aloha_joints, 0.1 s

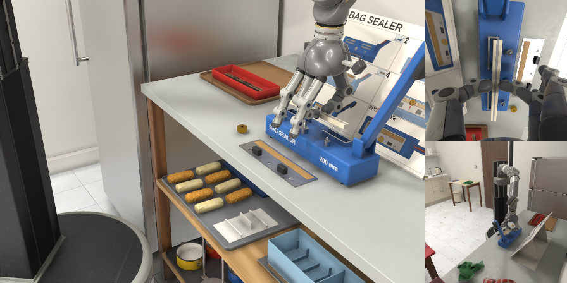R joints 1 84 -33 43 18 72 97, 776 -173 97, -1 -1 -100, -80 -60 1, 8, tips 0 -18 157, 30 95 176, 0 14 159, -30 95 176. Torso joints 945. Base. Camera 666 -1195 547, -11 88 -46, 99 12 -1
[0.024, 1.462, -0.580, 0.753, 0.316, 1.254, 1.687, 0.06, 0.000, -0.018, 0.157, 0.030, 0.095, 0.176, 0.000, 0.014, 0.159, -0.030, 0.095, 0.176, 0.945, 0.000, 0.000, 0.000]

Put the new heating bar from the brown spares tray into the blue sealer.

[0.029, 1.473, -0.578, 0.739, 0.323, 1.243, 1.693, 0.00, 0.000, -0.012, 0.154, 0.030, 0.095, 0.176, 0.000, 0.004, 0.154, -0.030, 0.095, 0.176, 0.945, 0.000, 0.000, 0.000]
